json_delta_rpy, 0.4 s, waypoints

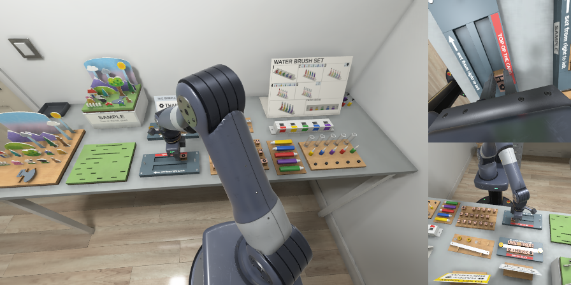R 463 277 42, 0 0 -100, 100 -1 0, 19. Base. Camera 17 149 685, 62 -5 -78, -7 -100 0

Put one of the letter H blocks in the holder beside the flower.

{"arm": {"position": {"x": -0.5, "y": -0.9, "z": -2.8}, "grip": 0.00}}
